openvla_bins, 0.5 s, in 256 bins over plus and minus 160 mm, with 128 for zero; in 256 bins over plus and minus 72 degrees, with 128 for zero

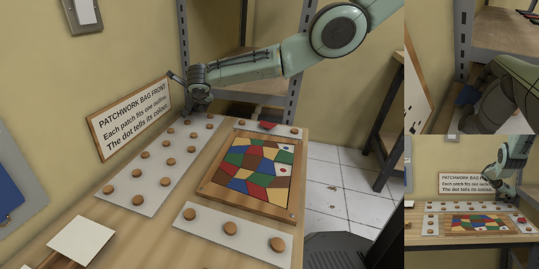R -50 -89 874, -38 62 68, 50 -49 72, 21, tips 23 28 128, 23 83 129, 8 52 83, -13 48 74. Base. Camera 384, -4 -85 -53

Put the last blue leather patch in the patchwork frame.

139 120 102 128 137 133 14 128 129 128 128 128 128 128 129 124 128 130 124 128 128 128
